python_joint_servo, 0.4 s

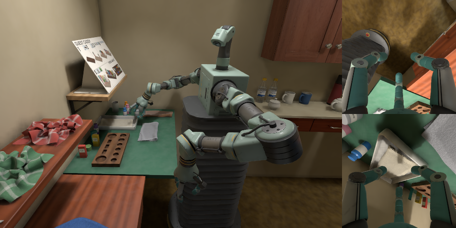R joints 41 60 -52 118 65 -88 -18, 524 -335 904, 56 -4 -83, -7 99 -9, 62, tips 0 -39 147, 34 19 147, -33 20 147. L joints 25 96 -53 138 95 -79 -50, 245 416 905, 0 0 -100, 50 87 0, 60, tips 0 38 146, 33 -19 146, -33 -19 146. Torso joints 410. Base. Camera 357 965 1511, -7 -90 -43, -100 7 4
right.servo_j([0.710, 1.040, -0.906, 2.058, 1.137, -1.543, -0.307])
right.gripper.move(0.062)
right.move_thumb(0.000, -0.039, 0.147)
right.move_index(0.034, 0.019, 0.147)
right.move_middle(-0.033, 0.020, 0.147)
left.servo_j([0.429, 1.683, -0.918, 2.407, 1.658, -1.385, -0.872])
left.gripper.move(0.060)
left.move_thumb(0.000, 0.038, 0.146)
left.move_index(0.033, -0.019, 0.146)
left.move_middle(-0.033, -0.019, 0.146)
torso.move(0.410)
base.move(0.000, 0.000, 0.000)

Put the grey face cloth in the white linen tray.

right.servo_j([0.733, 1.045, -0.902, 2.069, 1.312, -1.651, -0.056])
right.move_index(0.034, 0.020, 0.147)
